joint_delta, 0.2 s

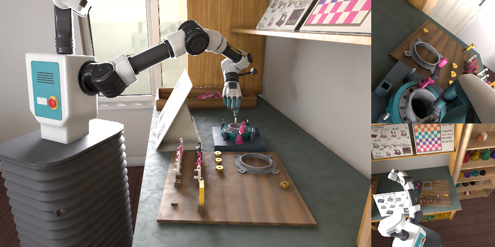R joints -41 135 61 -59 95 -38, 410 -545 114, -5 -4 -100, -93 -37 6, 0, tips 15 39 125, 16 57 125, 6 45 63, -10 43 56, -22 42 51. Torso joints 237. Base. Camera -681 -836 477, 84 41 -34, 43 -90 -2

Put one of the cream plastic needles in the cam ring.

R493500501502493502500t501510497i501490497m500500500r500500500l500500500 B500500500
